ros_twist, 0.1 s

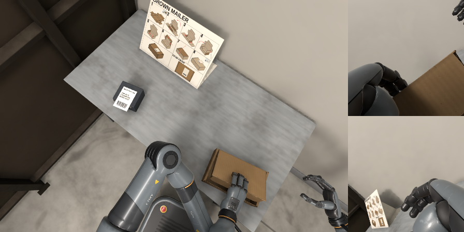R 536 -336 994, 0 99 -10, 100 0 6, 52, tips 17 12 123, 27 81 125, 6 81 125, -16 81 121. L 431 -104 935, 53 0 -85, -85 0 -53, 53, tips 16 -12 123, 27 -81 124, 6 -81 125, -16 -81 121. Base. Camera 322 142 1827, 29 12 -95, 43 -90 1

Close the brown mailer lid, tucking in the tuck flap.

right_twist: {linear: {x: 0.000, y: 0.000, z: 0.000}, angular: {x: 0.00, y: 0.00, z: 0.00}}
right_gripper: {position: 0.052}
right_thumb: {thumb_x: 0.000, thumb_y: 0.000, thumb_z: 0.000}
right_index: {index_x: 0.000, index_y: 0.000, index_z: 0.000}
right_middle: {middle_x: 0.000, middle_y: 0.000, middle_z: 0.000}
right_ring: {ring_x: 0.000, ring_y: 0.000, ring_z: 0.000}
left_twist: {linear: {x: -0.025, y: -0.001, z: -0.045}, angular: {x: 0.05, y: -0.35, z: 0.02}}
left_gripper: {position: 0.038}
left_thumb: {thumb_x: 0.000, thumb_y: 0.000, thumb_z: 0.000}
left_index: {index_x: 0.000, index_y: 0.000, index_z: 0.000}
left_middle: {middle_x: 0.000, middle_y: 0.000, middle_z: 0.000}
left_ring: {ring_x: 0.000, ring_y: 0.000, ring_z: 0.000}
cmd_vel: {linear: {x: 0.000, y: 0.000}, angular: {z: 0.00}}
